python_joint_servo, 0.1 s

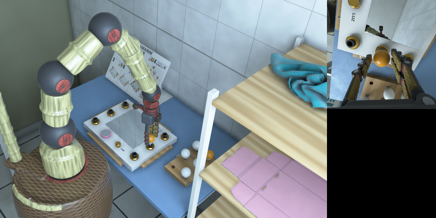R joints 27 7 42 107 1 23 65, 417 -198 103, 1 0 -100, 100 -5 1, 54. Torso joints 296. Base. Camera -645 -665 1307, 70 27 -66, 40 -92 5
arm.servo_j([0.479, 0.125, 0.734, 1.868, 0.011, 0.406, 1.128])
arm.gripper.move(0.054)
torso.move(0.296)
base.move(0.000, 0.000, 0.000)

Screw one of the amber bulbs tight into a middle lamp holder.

arm.servo_j([0.475, 0.126, 0.736, 1.866, -0.005, 0.407, 0.658])
